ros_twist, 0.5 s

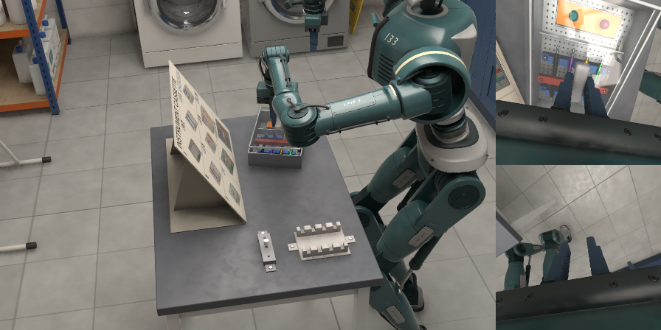R 293 -387 951, -1 0 -100, -14 -99 0, 26. L 407 -19 901, -2 1 -100, -99 13 2, 17. Base. Camera 385 1587 1968, 6 -79 -60, -100 -3 -5

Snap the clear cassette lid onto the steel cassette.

right_twist: {linear: {x: 0.000, y: 0.000, z: 0.000}, angular: {x: 0.00, y: 0.00, z: 0.00}}
right_gripper: {position: 0.026}
left_twist: {linear: {x: 0.002, y: -0.001, z: -0.020}, angular: {x: 0.03, y: 0.03, z: 0.00}}
left_gripper: {position: 0.000}
cmd_vel: {linear: {x: 0.000, y: 0.000}, angular: {z: 0.000}}
